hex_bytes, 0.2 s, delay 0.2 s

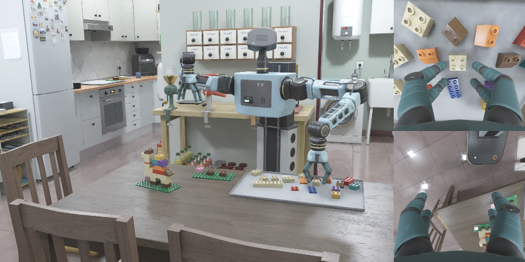R -48 275 2184, 0 100 0, 74 0 -67, 112, tips 19 -66 131, 19 66 131, -19 66 131, -19 -66 131. L 506 572 1631, 0 100 0, 94 0 -35, 44, tips 18 30 131, 19 -30 131, -19 -30 131, -19 30 131. Camera 609, 0 21 98, 100 2 0

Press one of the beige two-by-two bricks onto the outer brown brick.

8008008008008008000008008008008008008008008008008008008008008008008008008009A5800800800800800800800800800800800800
